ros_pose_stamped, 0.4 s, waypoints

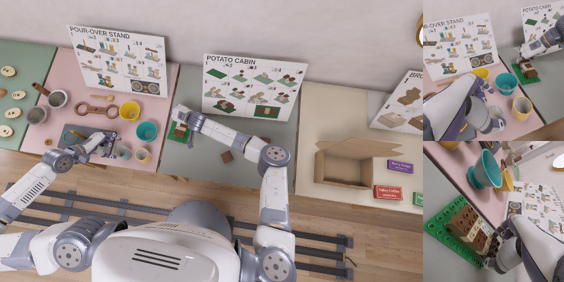R 587 121 846, 44 -5 -90, 13 99 1, 28, tips 14 16 124, 14 73 125, 6 45 62, -10 43 55, -22 42 51. L 370 352 952, 0 -49 -87, -100 1 0, 39, tips 15 -10 124, 15 -85 125, 6 -43 74, -10 -40 66, -22 -39 59. Base. Camera 198 -68 1904, 26 4 -96, 15 -99 0
right_pose: {position: {x: 0.5867, y: 0.1212, z: 0.8458}, orientation: {x: 0.066, y: 0.972, z: -0.013, w: 0.226}}
right_gripper: {position: 0.0283}
right_thumb: {thumb_x: 0.0144, thumb_y: 0.0155, thumb_z: 0.1241}
right_index: {index_x: 0.0144, index_y: 0.0726, index_z: 0.1248}
right_middle: {middle_x: 0.0063, middle_y: 0.0452, middle_z: 0.0624}
right_ring: {ring_x: -0.0097, ring_y: 0.0432, ring_z: 0.0555}
right_little: {little_x: -0.0219, little_y: 0.0417, little_z: 0.0508}
left_pose: {position: {x: 0.3705, y: 0.3522, z: 0.9520}, orientation: {x: 0.682, y: -0.686, z: 0.180, w: 0.181}}
left_gripper: {position: 0.0394}
left_thumb: {thumb_x: 0.0148, thumb_y: -0.0096, thumb_z: 0.1243}
left_index: {index_x: 0.0147, index_y: -0.0845, index_z: 0.1253}
left_middle: {middle_x: 0.0063, middle_y: -0.0434, middle_z: 0.0740}
left_ring: {ring_x: -0.0102, ring_y: -0.0404, ring_z: 0.0656}
left_little: {little_x: -0.0217, little_y: -0.0395, little_z: 0.0592}
base: {forward: 0.0000, left: 0.0000, turn_left: 0.000}

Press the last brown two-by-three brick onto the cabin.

right_pose: {position: {x: 0.5860, y: 0.1200, z: 0.8363}, orientation: {x: 0.064, y: 0.972, z: -0.015, w: 0.225}}
right_gripper: {position: 0.0129}
right_thumb: {thumb_x: 0.0161, thumb_y: 0.0446, thumb_z: 0.1171}
right_index: {index_x: 0.0184, index_y: 0.0446, index_z: 0.1159}
right_middle: {middle_x: 0.0064, middle_y: 0.0444, middle_z: 0.0629}
right_ring: {ring_x: -0.0099, ring_y: 0.0434, ring_z: 0.0553}
right_little: {little_x: -0.0216, little_y: 0.0417, little_z: 0.0507}
left_pose: {position: {x: 0.3708, y: 0.3522, z: 0.9519}, orientation: {x: 0.682, y: -0.686, z: 0.180, w: 0.181}}
left_gripper: {position: 0.0403}
left_index: {index_x: 0.0147, index_y: -0.0837, index_z: 0.1253}
left_middle: {middle_x: 0.0063, middle_y: -0.0434, middle_z: 0.0741}
left_ring: {ring_x: -0.0103, ring_y: -0.0413, ring_z: 0.0649}
left_little: {little_x: -0.0214, little_y: -0.0395, little_z: 0.0586}
base: {forward: 0.0000, left: -0.0007, turn_left: -0.001}
